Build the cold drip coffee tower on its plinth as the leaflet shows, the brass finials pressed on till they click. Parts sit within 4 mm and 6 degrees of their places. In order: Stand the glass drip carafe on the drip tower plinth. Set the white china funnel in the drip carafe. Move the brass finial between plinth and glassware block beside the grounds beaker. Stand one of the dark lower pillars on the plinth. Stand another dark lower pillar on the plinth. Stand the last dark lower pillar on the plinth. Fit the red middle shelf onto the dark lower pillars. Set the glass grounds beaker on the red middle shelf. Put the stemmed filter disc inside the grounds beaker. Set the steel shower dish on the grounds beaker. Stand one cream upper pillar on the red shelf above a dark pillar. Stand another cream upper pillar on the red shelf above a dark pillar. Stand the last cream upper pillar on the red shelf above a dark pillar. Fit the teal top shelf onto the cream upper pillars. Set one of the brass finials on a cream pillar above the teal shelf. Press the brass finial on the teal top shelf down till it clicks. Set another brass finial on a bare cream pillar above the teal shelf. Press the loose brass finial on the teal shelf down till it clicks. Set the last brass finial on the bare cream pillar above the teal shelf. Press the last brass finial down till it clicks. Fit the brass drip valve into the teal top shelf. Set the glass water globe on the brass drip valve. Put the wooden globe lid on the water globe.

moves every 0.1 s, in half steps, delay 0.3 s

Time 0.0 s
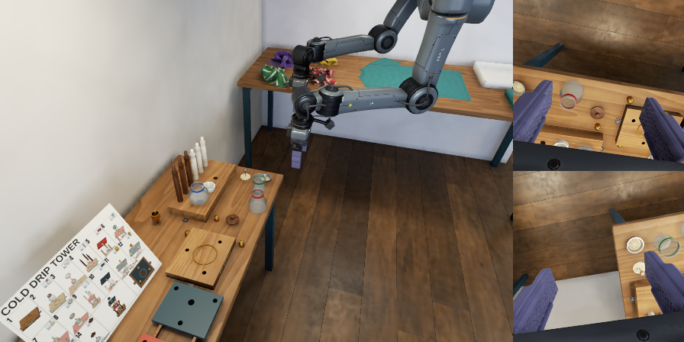C539 R543670576500600500469500405094e627608602 L534672483500600500469500405094e624618493

hold
B502503495
B508510484
B516519469
B524528454
B530535443
B534539436
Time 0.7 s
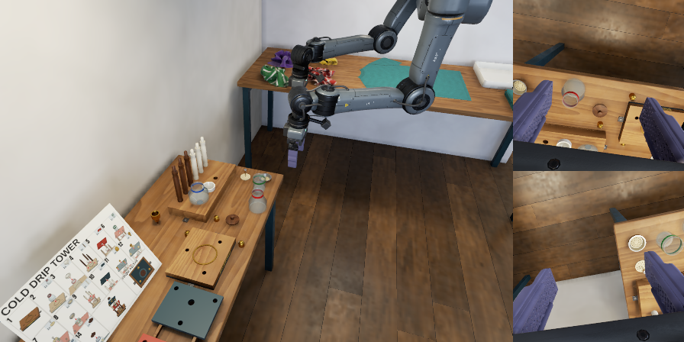C539 R542670578500600500466500406094e626608602 L529672485500600500466500406094e621618492

B535541432
B535540432
B533537437
B528532446
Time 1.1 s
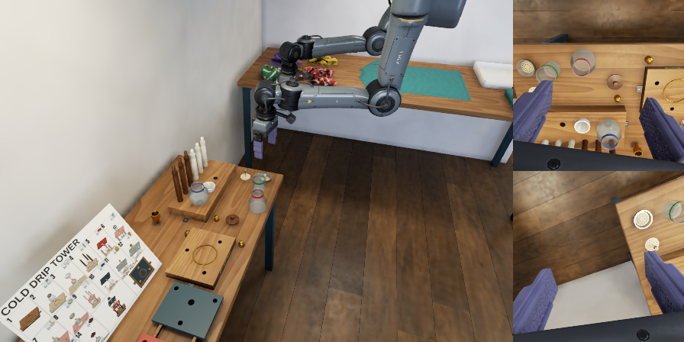C539 R530670587500600500450500414094e619608596 L501672499500600500450500414094e595618489

B521526458
B514517472
B506507487
hold
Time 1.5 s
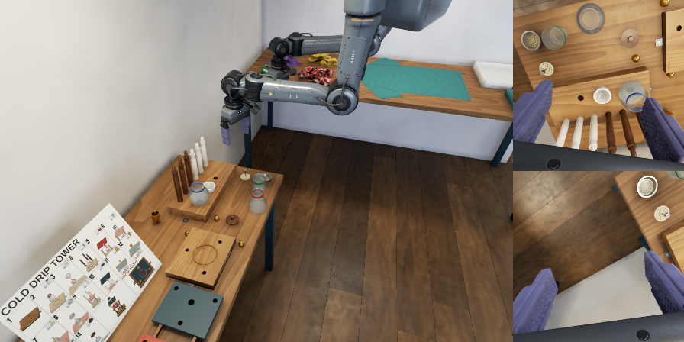C539 R521670600500600500434500424094e609608592 L476671518500600500435500424094e566618491

hold
hold
hold
hold
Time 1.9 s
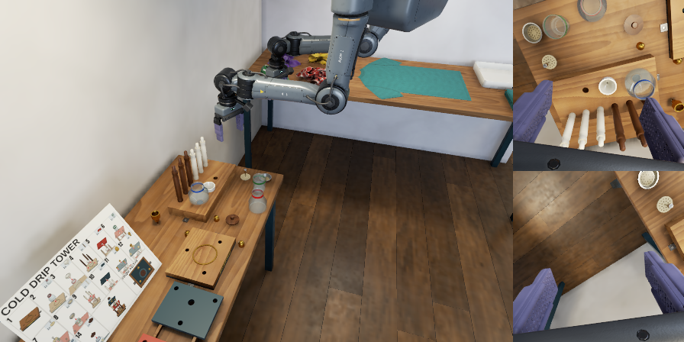C539 R520670602500600500432500427094e607608591 L472672522500600500432500427094e558618493

R521500511500504500500 L515498490500498500489
R546500525500508500500 L533494481500496500500
R573502539500512500500 L557494474500496500500
R584502547500516500500 L570492471500494500500
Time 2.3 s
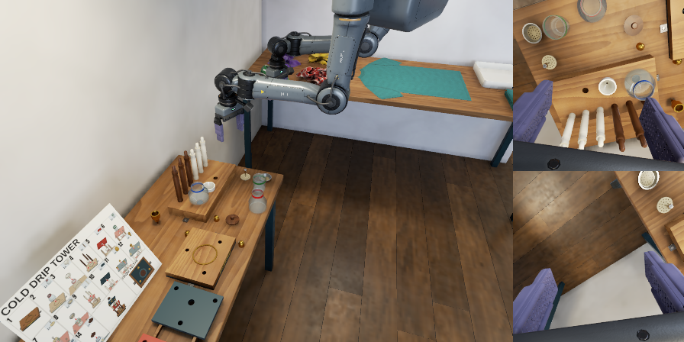C539 R520670603500600500432500427094e607608591 L472671522500600500432500427094e558618493

R595502552500518500500 L578490468500492500500
R595500552500518500500 L574490470500492500500
R595500554499518498500 L559492475499494498500
R593500552499516498500 L541494484499496498500
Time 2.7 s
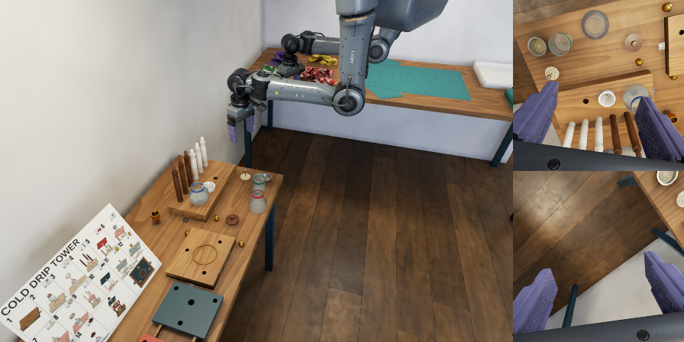C539 R534670610500600500425500433094e619613588 L483670517500600500435500424083e570617489

R593500552502516499500 L519496493
R595502552502518499500 L506500498
R593502552500518500500
R593500552500518500500
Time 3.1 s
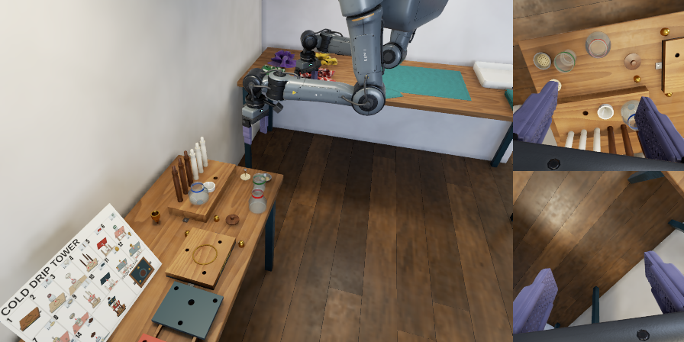C539 R558670624500600499416499445094e633617582 L497668511500600500438500421083e583614485

R593500554501518497500e512498476
R593500552501518497500
R593500552500518500500
R595500552500516500500
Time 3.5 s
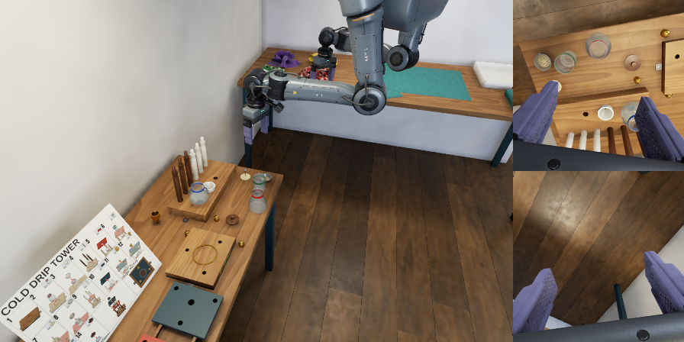C539 R579670636500600500409499458094e641617575 L497668511500600500438500421083e584614485

R593500552502516499500
R588500552502516499500
R574500542499514498500
R552500529499510498500
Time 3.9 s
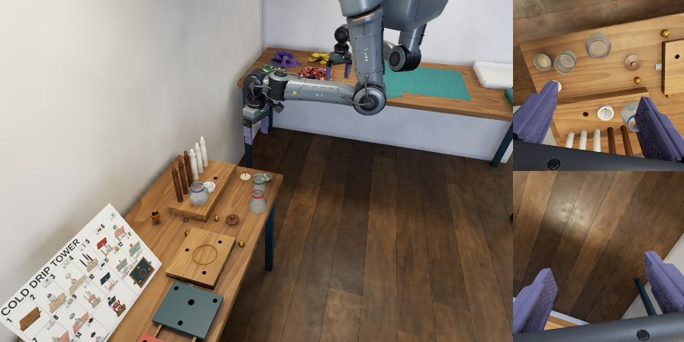C539 R597670646500600500405499468094e641617571 L497668511500600500438500421083e584614485

R525500514500506500500
R508500505
hold
hold
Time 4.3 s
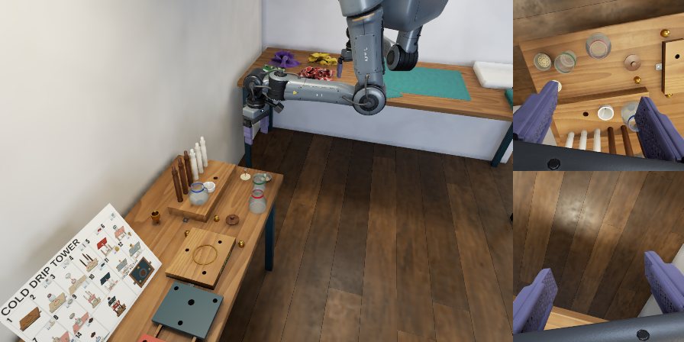C539 R614670655500600499402500479094e639617572 L497668511500600500438500421083e584614485

hold
hold
L500502500
R500508500e500510500 L500508500e501508502
R500520500e500520500 L500518500e501520502
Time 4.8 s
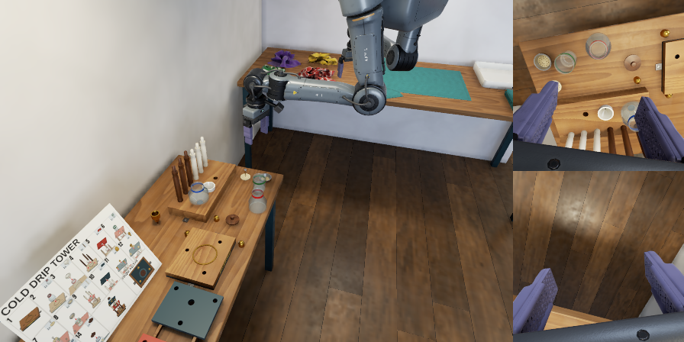C539 R615670656500600500402500480094e639617572 L497668511500600500438500421083e584614485

R499528498e498530501 L500528500e500530500
R498534501e500536500 L500536500e502536499
R498544501e503540501 L500544500e502540499
R500552500e508542503 L500550500e500540500
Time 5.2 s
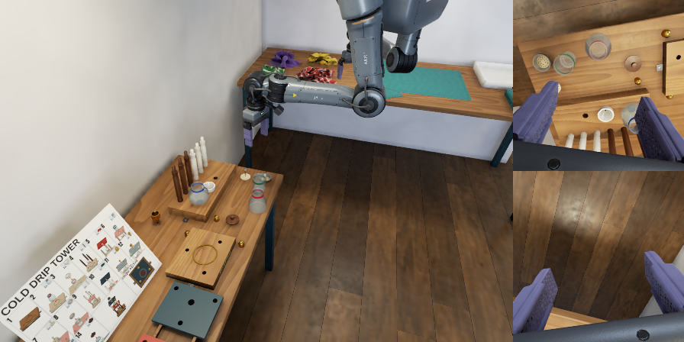C539 R615672656500600500402500479094e639619572 L497670511500600500438500421083e584616485

R500548500e507540502 L500548500e500540500
R502540499e503540501 L500542500e502540499
R502538499e500540500 L500540500e502540499
R500538500e498540501 L500538500e502540499
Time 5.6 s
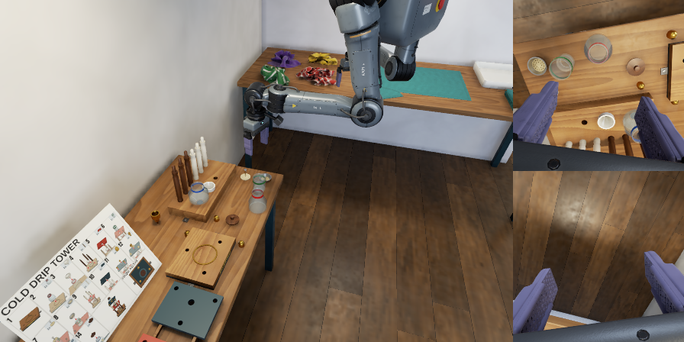C539 R614682656500600500402500479094e640628572 L497680511500600500438500421083e584625485

R500538500e498540501 L500538500e500540500
R500540500e501540502 L500540500e500540500
R500540500e501540502 L500540500e502540499
R500538500e500540500 L500536500e502540499
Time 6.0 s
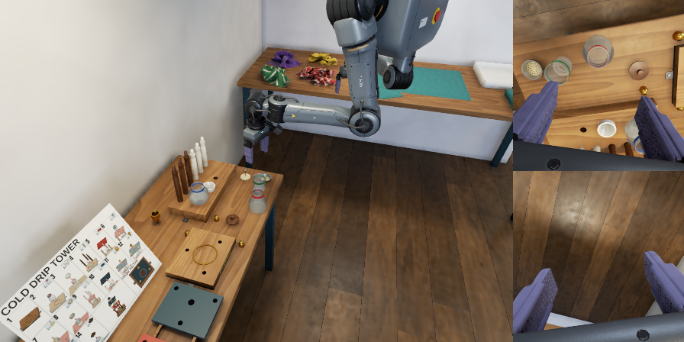C539 R615692656500600500402500479094e640636572 L497690511500600500438500421083e584634485

R500538500e500540500 L500538500e502540499
R500538500e498540501 L500540500e500540500
R500540500e501540502 L500540500e500540500
R500540500e503540501 L500540500e500540500
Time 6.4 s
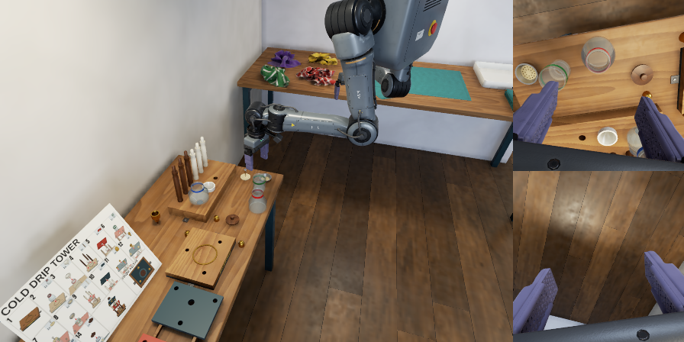C539 R615701656500600500402500479094e640645572 L497699511500600500438500421083e584643485

R500538500e500540500 L500538500e502540499
R500540500e501540502 L500540500e502540499
R500540500e501540502 L500540500e500540500
R500538500e498540501 L500538500e500540500
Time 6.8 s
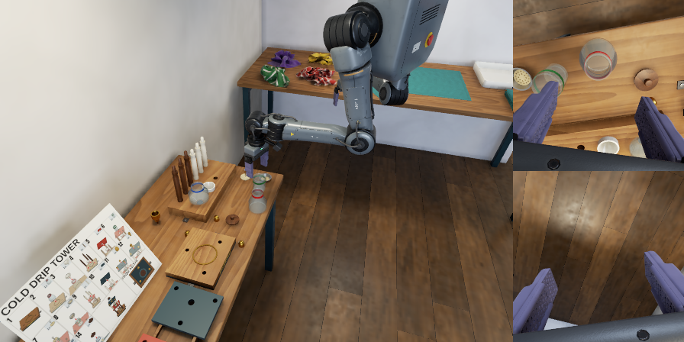C539 R615710656500600500402500479094e640654572 L497708511500600500438500421083e584652485

R500540500e500540500 L500540500e500540500
R500538500e500540500 L500538500e500540500
R502538499e498540501 L500538500e502540499
R500538500e498540501 L500538500e500540500
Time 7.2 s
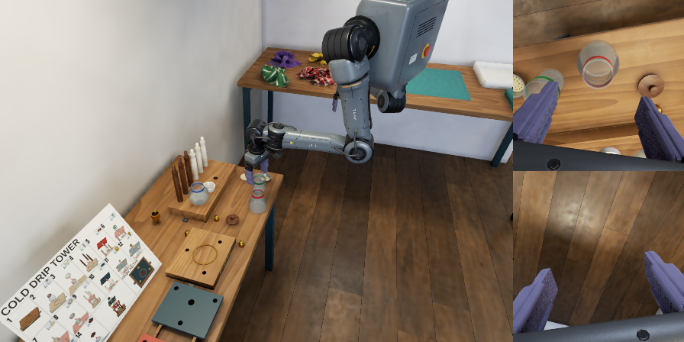C539 R615719656500600500402500479094e640663572 L497717511500600500438500421083e584660485

R498532501e496540500 L500532500e500540500
R500522500e493534498 L500522500e500534500
R500514500e496520500 L500514500e500520500
Re498506501
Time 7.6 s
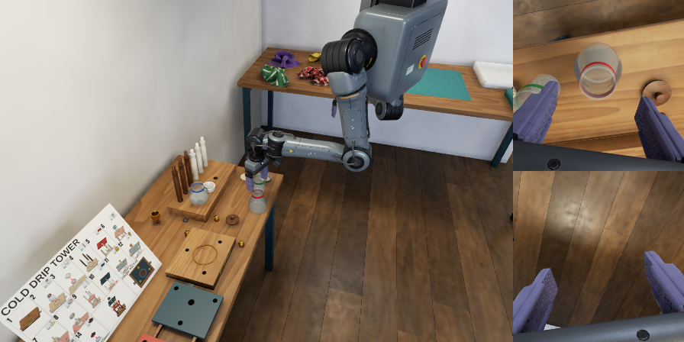C539 R615728656500600500402500479094e640672572 L497726511500600500438500421083e584669485

L500502500
hold
hold
L500516500500500500488
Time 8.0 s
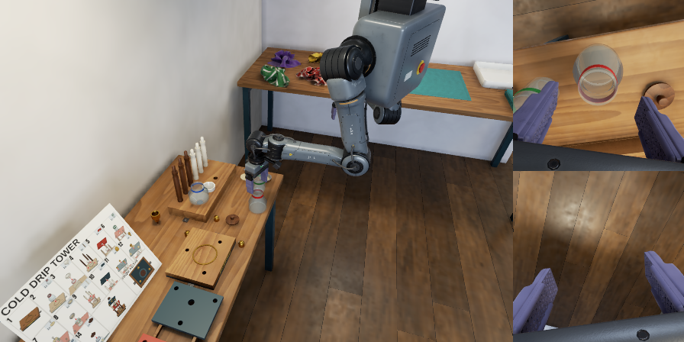C539 R615730656500600500402500480094e639677572 L497728511500600500438500421083e584674485

L501532502
L501542502
L500544500
L500538500
L500528500
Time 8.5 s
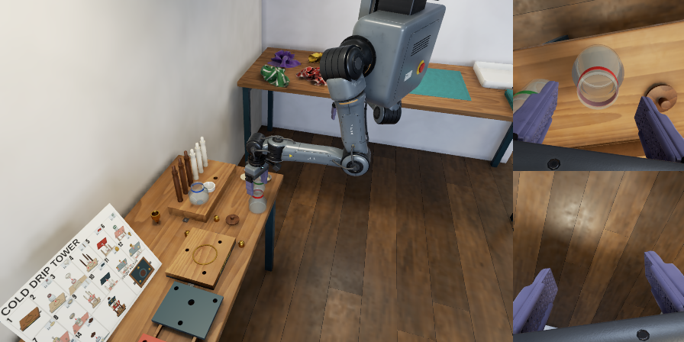C539 R615730656500600500402500480094e639677572 L497731511500600500438500421083e584674485

L500514500
hold
hold
L500502500501500502465
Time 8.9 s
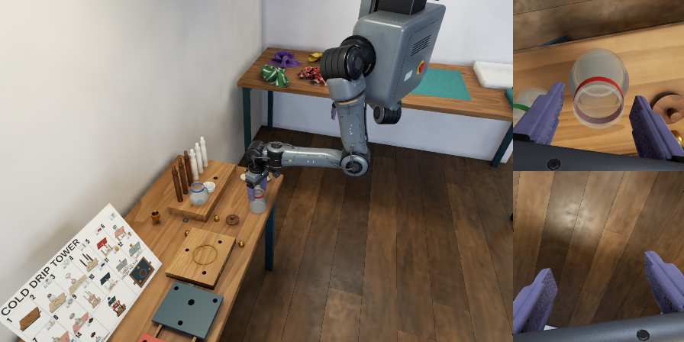C539 R615730656500600500402500479094e639677572 L497740511500600500438500421071e583674485

hold
L502500499
hold
L500500500
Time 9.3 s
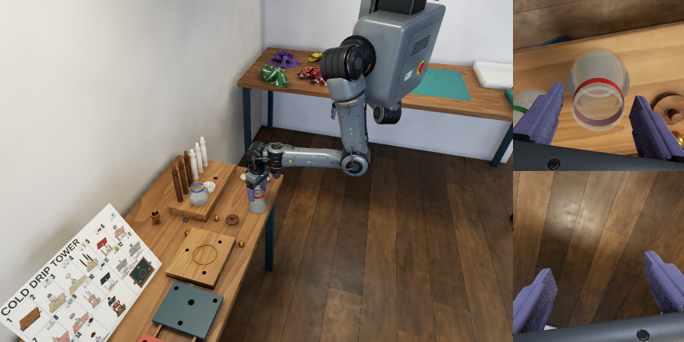C539 R615730656500600500402500479094e639677572 L497740511499600500438500421071e583674485

hold
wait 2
L492482495
L480464486
L458452469
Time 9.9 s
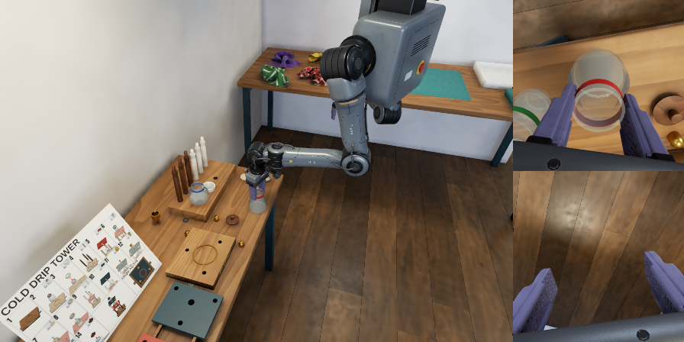C539 R615730656500600500402500479094e639677572 L497740511499600500438500421048e584674485

L440448450
L432454438
L431464432
L437474424
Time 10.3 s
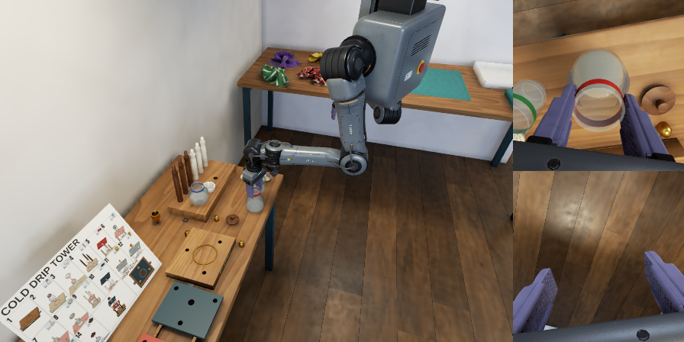C539 R615730656500600500402500479094e639677572 L494735509500600500438500421048e581675488

L440484416
L445492412
L449498410499500498500
L451502410
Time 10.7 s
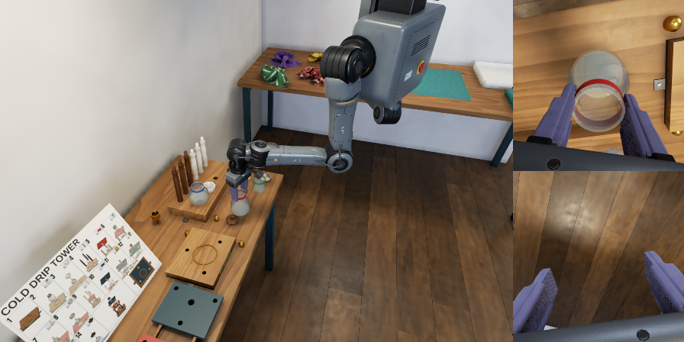C539 R615730656500600500402500479094e639677572 L478725493500600501438500421048e569677493

L449502410
L447500411
L445502412
L443504413
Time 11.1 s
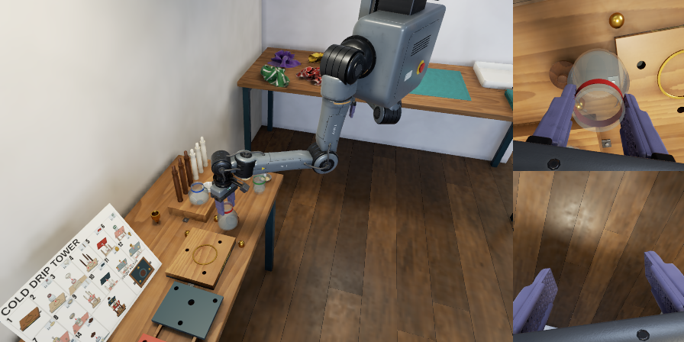C539 R615730656500600500402500479094e639677572 L466725473501600501438501421048e554677492

L447508417
L462516440
L478524464
L491518486
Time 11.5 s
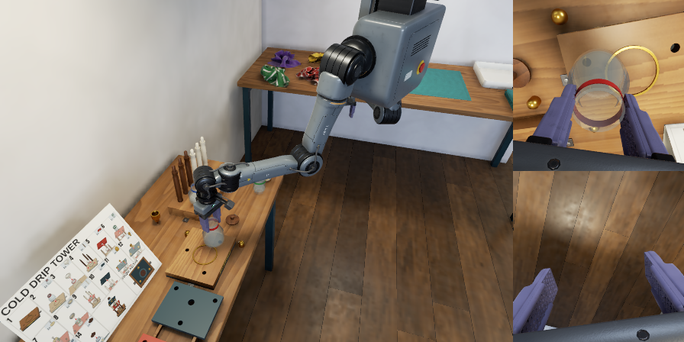C539 R615730656500600500402500479094e639677572 L454726453501600501438501421048e538674484

hold
hold
hold
hold
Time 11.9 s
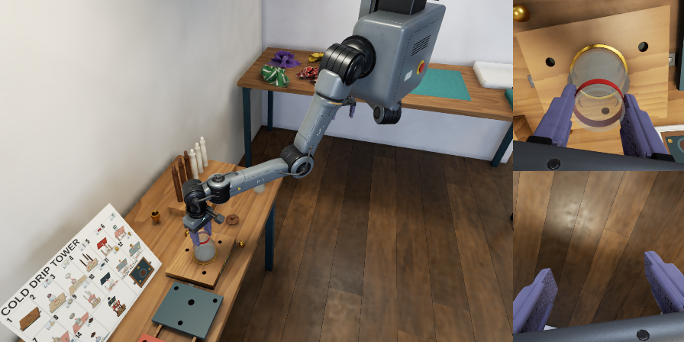C539 R615730656500600500402500479094e639677572 L448729443501600501438501421048e531671479

L500502500
L497506499
L497508499
L498508501
L501510502
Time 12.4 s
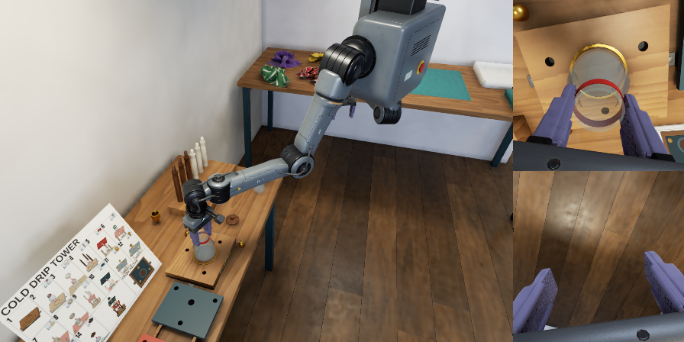C539 R615730656500600500402500479094e639677572 L448730444500600500438500421048e531671479

L500508500
L500504500
hold
L500502500
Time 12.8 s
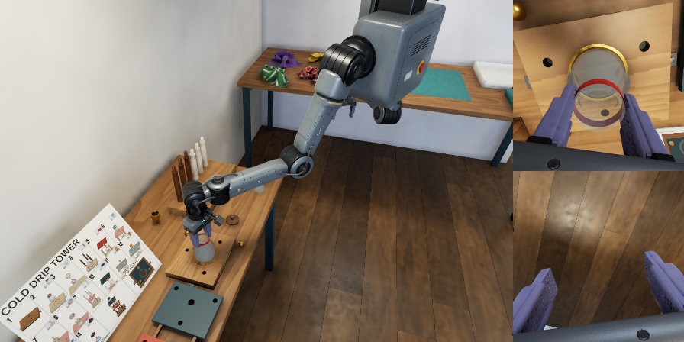C539 R615730656500600500402500479094e639677572 L448732444500600500438500421048e531671479

hold
L500500500
hold
hold
hold
L500500500500500500515
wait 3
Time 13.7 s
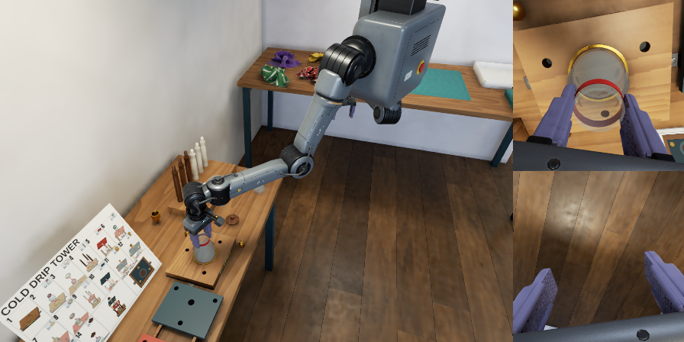C539 R615730656500600500402500479094e639677572 L448732444500600500438500421048e531671479

L500498500500500500517
L500488500
L500476500
L500468500
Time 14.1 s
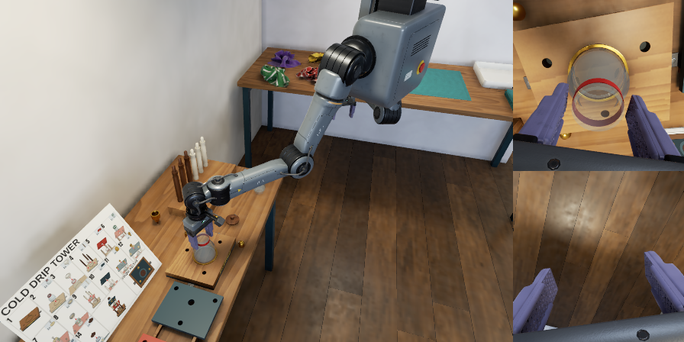C539 R615730656500600500402500479094e639677572 L448732444500600500438500421063e531671479

L502466499
L500476500
hold
hold
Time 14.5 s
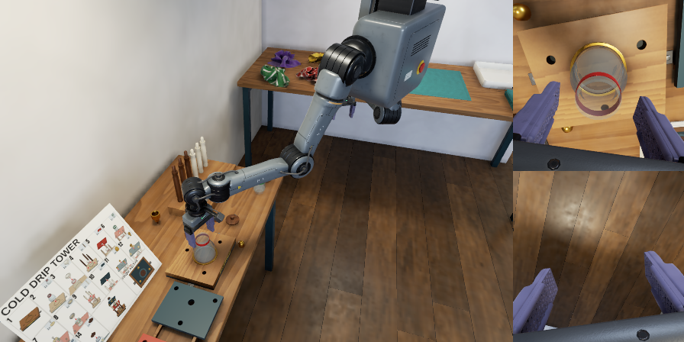C539 R615730656500600500402500479094e639677572 L448728444500600500438500421080e531671479

hold
L503486514
L506474534
L505474562500504500500
L505480586500508500500
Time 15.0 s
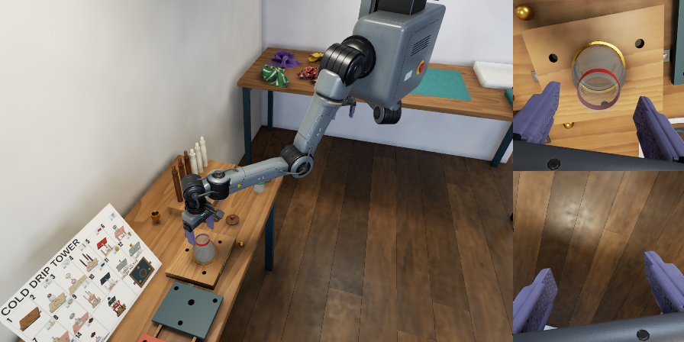C539 R615730656500600500402500479094e639677572 L448725444500600500438500421080e531671479

L502492595500510500500
L499502599500512500500
L499504599500514500500
L501504598500514500500
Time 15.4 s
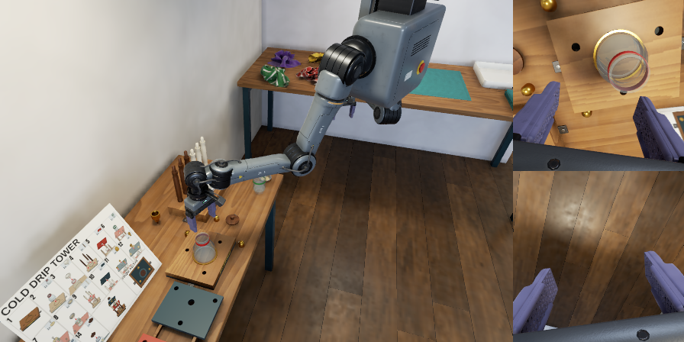C539 R615730656500600500402500479094e639677572 L449719456500600500436500423080e535673485

L502500600502512499500
L504496601502512499500
L505492599500514500500
L507492598500514500500
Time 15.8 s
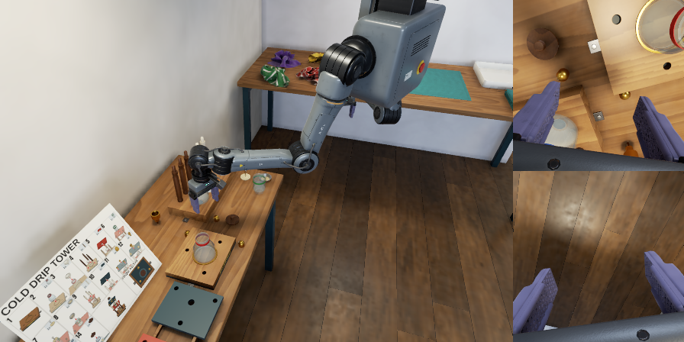C539 R615730656500600500402500479094e639677572 L449720476500600499430500429080e539675490

L507496598502512499500
L508498600502512499500
L507506598500514500500
L505516597500514500500
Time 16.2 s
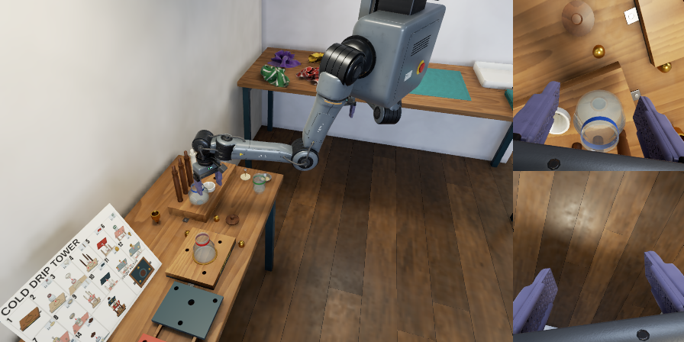C539 R615730656500600500402500479094e639677572 L450719498500600499423500437080e540675495

L501530592
L492546580
L475562548501502502500
L461572517
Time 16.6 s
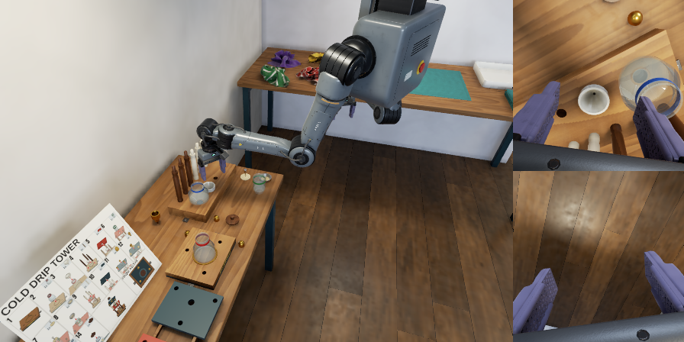C539 R615730656500600500402500479094e639677572 L452720523500600499416500446080e538674499

L461560493
L470540484
L485520489
L496508495
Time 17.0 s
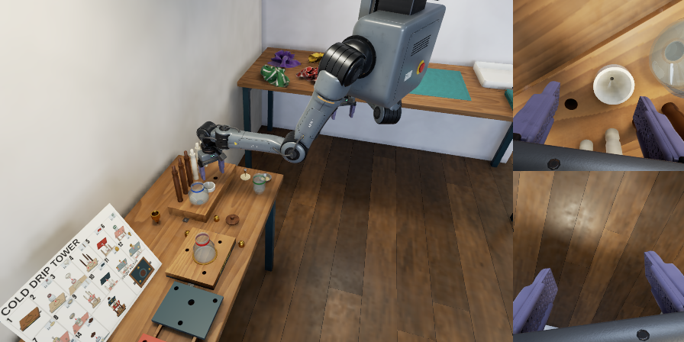C539 R615730656500600500402500479094e639677572 L448731534500600499415500447080e531672502

hold
hold
hold
hold
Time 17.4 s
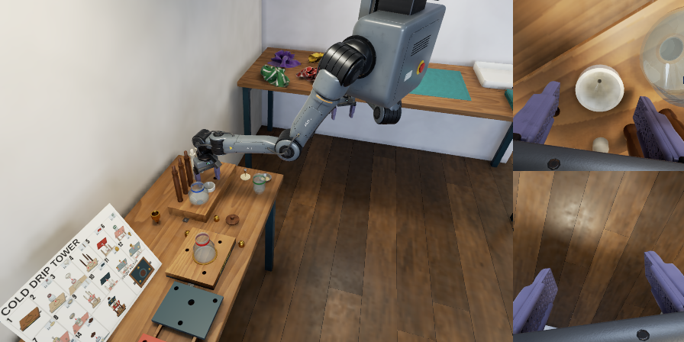C539 R615730656500600500402500479094e639677572 L443739532500600499415500447080e527670502

L498518501502500499500
L498536501
L498538501
L500530500
L500518500
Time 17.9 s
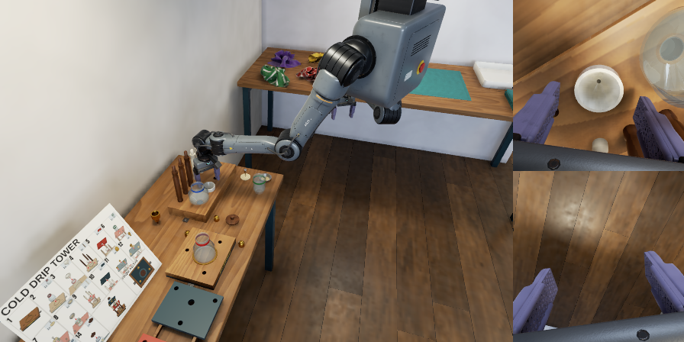C539 R615730656500600500402500479094e639677572 L443740532500600500415500447080e527670502

hold
hold
L500500500500500500465
hold
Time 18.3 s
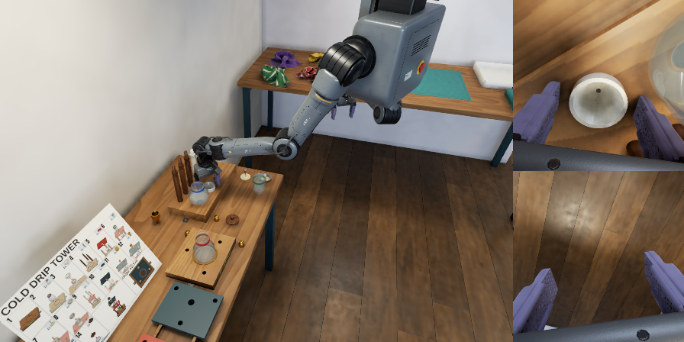C539 R615730656500600500402500479094e639677572 L443747532500600500415500447080e525669503

hold
hold
hold
hold
hold
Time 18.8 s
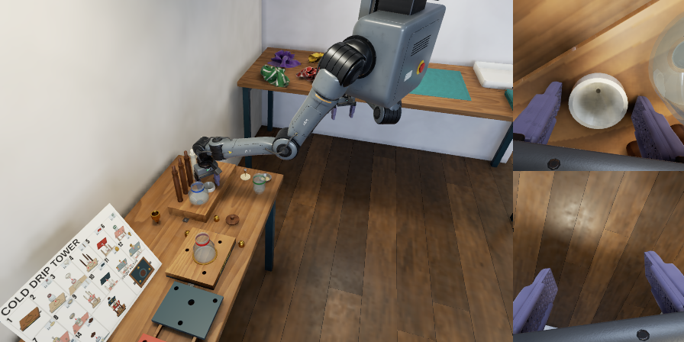C539 R615730656500600500402500479094e639677572 L443747532500600500415500447069e525669503

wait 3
L500476500
L502448499
L504424499
L511408494
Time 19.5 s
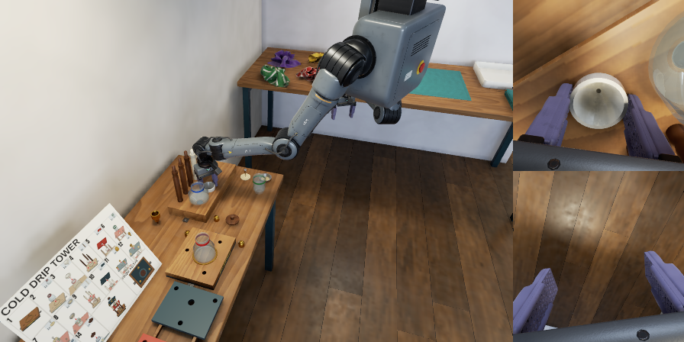C539 R615730656500600500402500479094e639677572 L443747532500600500415500447056e525669503

L533410481
L558426467
L576450452
L582470439
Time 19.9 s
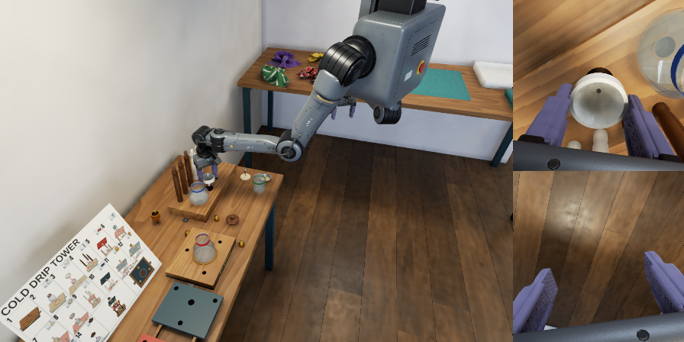C539 R615730656500600500402500479094e639677572 L444731532499600500415500447056e530671502

L574488425
L561498413
L540504403
L520506396
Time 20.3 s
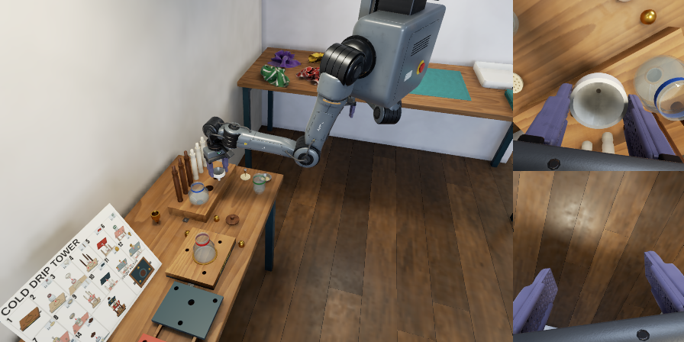C539 R615730656500600500402500479094e639677572 L457719524499600501415500447056e546676499

L502498394
L488490395
L476482398
L468476399
